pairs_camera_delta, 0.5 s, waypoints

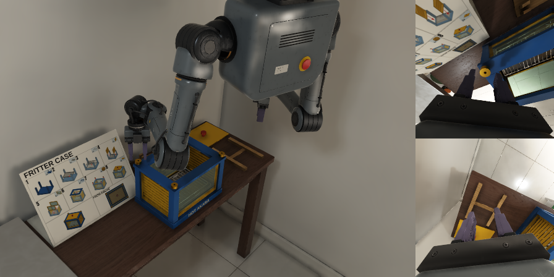R 246 -103 1852, -8 82 57, -11 56 -82, 42. L -273 69 1547, -5 90 43, 98 -3 17, 42. Base. Camera 1195, 7 -82 -57

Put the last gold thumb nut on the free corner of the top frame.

R: position x=+0 y=+0 z=+0 rotation rx=+0.1 ry=+0.1 rz=+0.0 | L: position x=+1 y=-1 z=-1 rotation rx=-0.6 ry=+0.0 rz=+0.0 | base forward=-3 left=+3 turn_left=+1.3
